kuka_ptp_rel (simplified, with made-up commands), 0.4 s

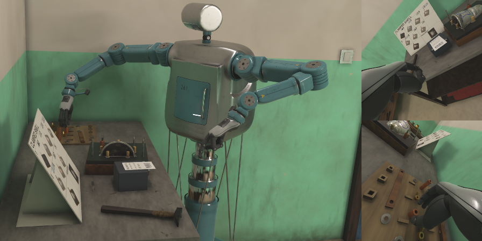R joints 66 83 -92 71 140 -42 -77, 413 -555 898, 0 0 -100, 82 57 0, 32, tips 15 23 125, 21 70 125, 4 71 125. L joints 33 97 -49 130 60 -37 33, 379 359 988, 0 0 -100, -95 30 0, 0, tips 33 -78 95, 29 -110 121, 5 -40 64. Torso joints 362. Base. Camera 1661 1331 1535, -72 -65 -26, -68 73 6

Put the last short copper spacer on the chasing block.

R: PTP_REL {A1 -0.59, A2 -0.40, A3 -0.10, A4 -0.51, A5 0.81, A6 0.33, A7 -0.85}
R: GRIP(29.8)
R: SET_thumb({thumb_x -0.1, thumb_y 3.1, thumb_z 0.0})
R: SET_index({index_x 0.0, index_y -2.8, index_z 0.0})
R: SET_middle({middle_x 0.0, middle_y -2.0, middle_z 0.0})
L: PTP_REL {A1 0.01, A2 -0.04, A3 0.01, A4 -0.01, A5 0.00, A6 -0.05, A7 0.00}
